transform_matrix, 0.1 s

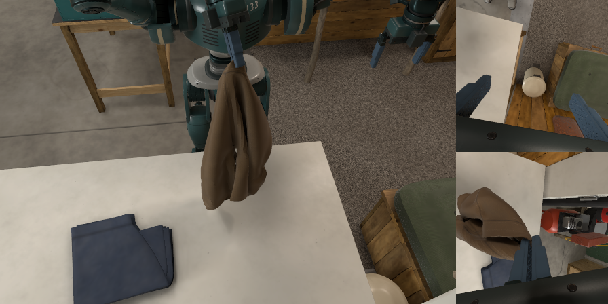R 454 -28 607, 53 20 -82, 77 28 57, 3. L 349 420 478, 0 0 -100, 0 100 0, 110. Base. Camera 1025 -117 1086, -57 7 -82, 12 99 0
right matrix: -0.345 0.774 0.531 0.454 0.938 0.284 0.196 -0.028 0.001 0.566 -0.825 0.607; gripper: 0.003
left matrix: -1.000 0.000 0.000 0.349 0.000 1.000 0.000 0.420 0.000 0.000 -1.000 0.478; gripper: 0.110
base: 0.000 0.000 0.000

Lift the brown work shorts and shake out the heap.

right matrix: -0.345 0.773 0.533 0.454 0.939 0.283 0.196 -0.028 0.001 0.568 -0.823 0.608; gripper: 0.002
